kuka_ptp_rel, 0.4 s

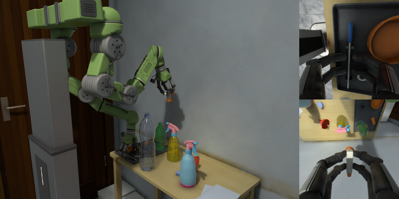R joints -7 -22 77 80 52 -141 -25, 523 -160 422, 42 0 -91, 8 100 3, 9, tips 19 -10 146, 18 15 146, -18 13 146, -18 -12 146. L joints -32 -15 58 21 28 -84 -130, 351 14 9, -14 2 -99, 99 -8 -14, 13, tips 18 14 130, 18 -14 131, -18 -14 131, -18 14 131. Torso joints 839. Base. Camera -505 -1035 681, 69 69 -22, 71 -71 -1

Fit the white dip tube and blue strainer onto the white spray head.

R: GRIP(0.0)
L: GRIP(3.1)
L: SET_thumb({thumb_x 0.0, thumb_y -6.0, thumb_z -0.6})
L: SET_index({index_x 0.0, index_y 5.3, index_z -0.1})
L: SET_middle({middle_x 0.0, middle_y 5.3, middle_z -0.1})
L: SET_ring({ring_x 0.0, ring_y -5.3, ring_z -0.1})
